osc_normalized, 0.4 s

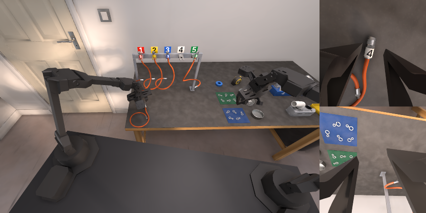R 370 -302 1036, 26 12 -96, -55 83 -4, 40. L 454 221 852, 27 -11 -96, 35 -91 21, 31. Camera -130 13 1504, 65 11 -75, 16 -99 0

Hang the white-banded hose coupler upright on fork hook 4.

[0.000, 0.000, 0.000, 0.000, 0.000, 0.000, -0.19, 0.048, -0.016, -0.201, 0.002, 0.003, 0.018, 0.16]
